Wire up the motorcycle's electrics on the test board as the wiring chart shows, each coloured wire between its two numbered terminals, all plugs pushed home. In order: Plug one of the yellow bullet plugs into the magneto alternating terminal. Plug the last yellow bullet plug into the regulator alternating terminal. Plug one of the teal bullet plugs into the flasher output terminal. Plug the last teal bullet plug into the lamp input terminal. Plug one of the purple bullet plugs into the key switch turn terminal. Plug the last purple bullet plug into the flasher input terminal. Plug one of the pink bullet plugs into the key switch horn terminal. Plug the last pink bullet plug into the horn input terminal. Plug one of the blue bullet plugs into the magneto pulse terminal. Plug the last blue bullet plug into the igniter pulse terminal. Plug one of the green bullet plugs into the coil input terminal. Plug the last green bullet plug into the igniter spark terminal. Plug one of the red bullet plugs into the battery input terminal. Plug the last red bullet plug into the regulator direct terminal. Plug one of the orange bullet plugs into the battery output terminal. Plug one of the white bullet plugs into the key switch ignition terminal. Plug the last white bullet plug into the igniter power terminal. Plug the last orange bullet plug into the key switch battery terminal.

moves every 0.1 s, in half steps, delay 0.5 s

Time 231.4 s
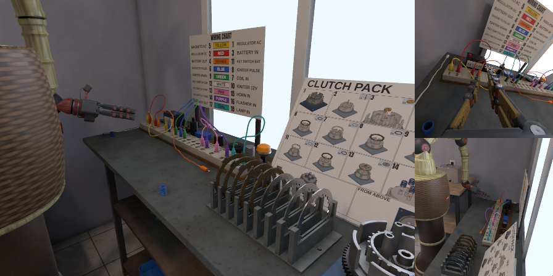C518 R417558504590530531542456421020e356434468

R449494538495516583500
R448504540504510583500
R449518542513506579500
R452534541517504569500
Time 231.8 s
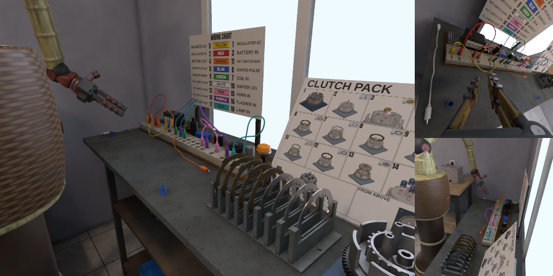C518 R406555509577563492538444426020e358415471

R461550535519502553500
R471554528516500537500
R483548516510500522500
R492532508
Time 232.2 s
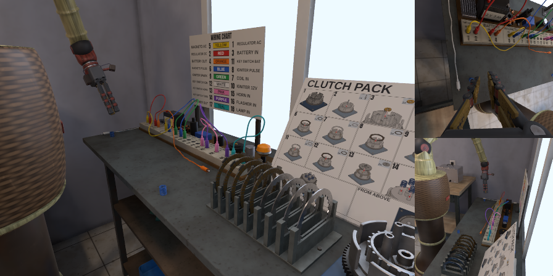C518 R396555516532593481555466424020e373402471

R498514501
R501502497503500501500
hold
hold
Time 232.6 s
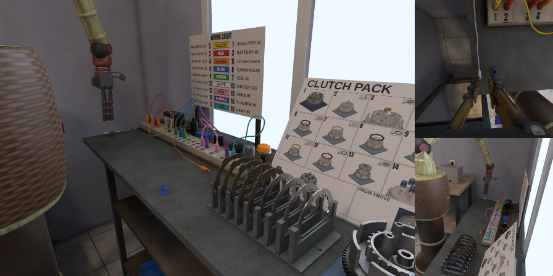C518 R387564523495599490561495421020e383406473

hold
R500506500
R501518502502500499500
R501532502
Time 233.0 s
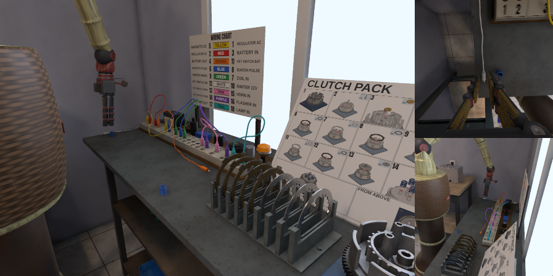C518 R386569524491599492561499421020e385410475

R501538502502498499500
R502536499
R502526499502500499500
R501514497
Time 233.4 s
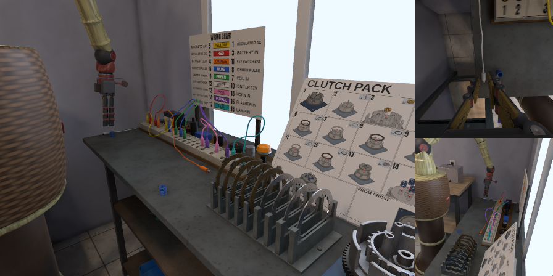C518 R387569524491599493561500421020e385410475

R499504498
R498502496
hold
hold
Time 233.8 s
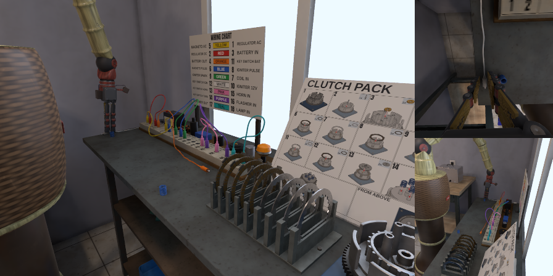C518 R387577525491599493562500421020e385417477

R498502496500500500480
hold
R500502496
hold
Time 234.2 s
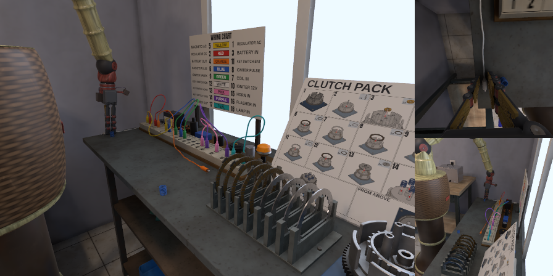C518 R387579525492599494561500421020e385419477

hold
hold
hold
hold
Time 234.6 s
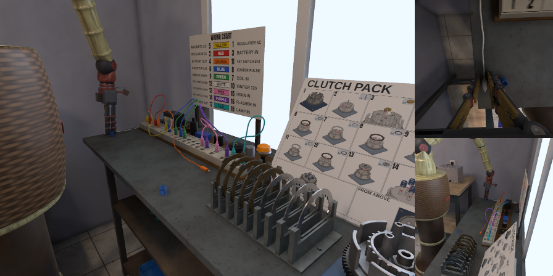C518 R387579525492600494561500421020e385419477

hold
hold
hold
hold
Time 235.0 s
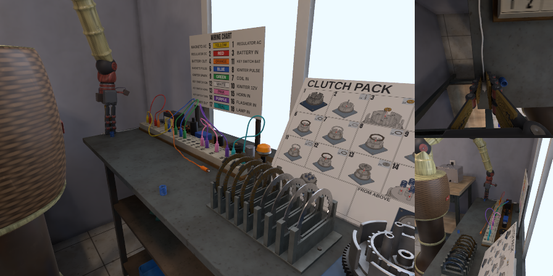C518 R387579525492599493561499421012e385419477

R497484497
R494466496
R486432493
R475404487
R458380479
R446374467
R437380451
R438394433
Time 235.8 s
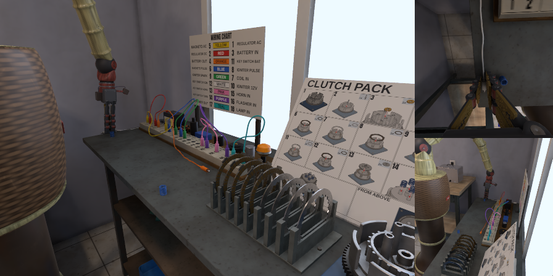C518 R387577525492599494561500421011e385416477

R456412410
R478428391
R512446379
R542460372
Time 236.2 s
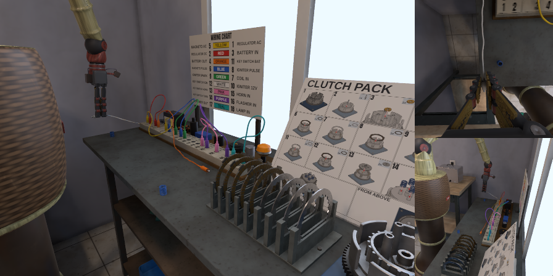C518 R379556522492600495561501421011e379397469

R570472375
R585480380
R593486385495504498500
R600490390492508497500
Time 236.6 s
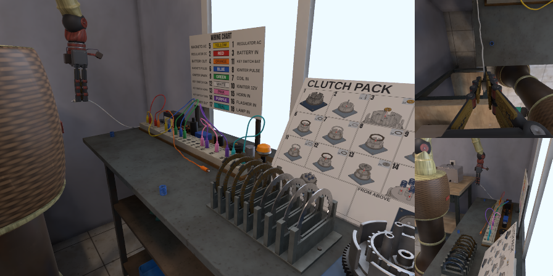C518 R370537505492600495561501421011e374378454

R602494394483510490500
R601496401475510483500
R598500409466504471500
R595500417458496459500
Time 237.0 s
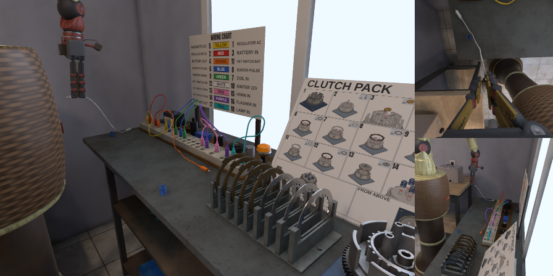C518 R382531481491599495561501421011e381367440

R590500426453484448500
R585498434456476441500
R583500440463470435500
R584500443468464433500
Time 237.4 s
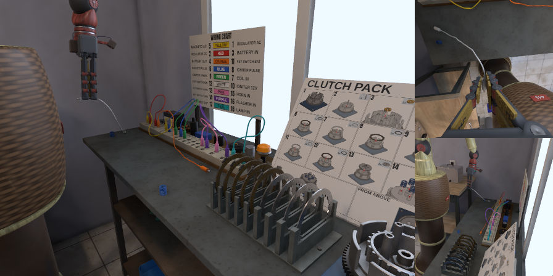C518 R402530460495599486556492417011e392364432

R586500447477460434500
R588502452488456433500
R593508457503456437500
R597514466518458442500
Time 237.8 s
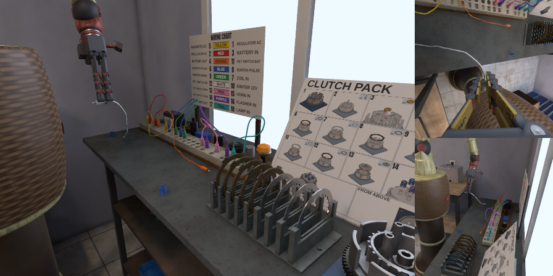C518 R420531444525588459553453430011e391371439

R599522481536462453500
R594532496553466461500
R582540518571470473500
R569544537582472483500
